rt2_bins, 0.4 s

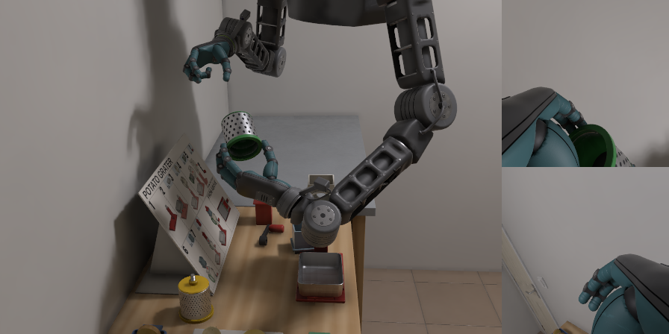R 383 31 483, 22 84 -50, 97 -16 16, 50, tips 15 14 124, 24 80 125, 6 79 126, -10 41 66. L 412 242 373, -22 -82 52, -97 26 0, 70, tips 14 -8 125, 21 -92 126, 3 -94 126, -12 -88 122. Base. Camera 888 1177 749, -43 -82 -37, -88 48 -5

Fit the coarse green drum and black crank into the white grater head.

0 128 128 128 128 128 128 121 128 128 128 128 128 128 128 128 128 128 128 128 128 128 128 128 128 128 109 128 128 128 128 128 128 128 128 128 128 128 128 130 130 123
